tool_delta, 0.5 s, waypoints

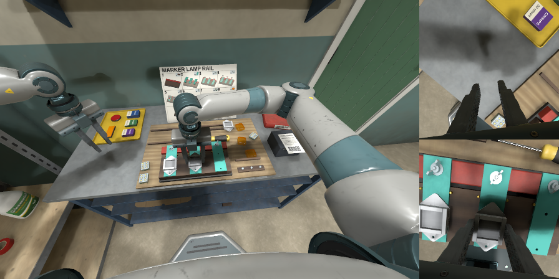R -60 495 317, 0 100 0, 99 0 10, 54. L -415 426 341, 0 100 0, 53 0 85, 33. Base. Camera 574, 0 76 66, 100 0 0

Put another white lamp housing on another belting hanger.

R500499506500500500490 L500500500 B500500500
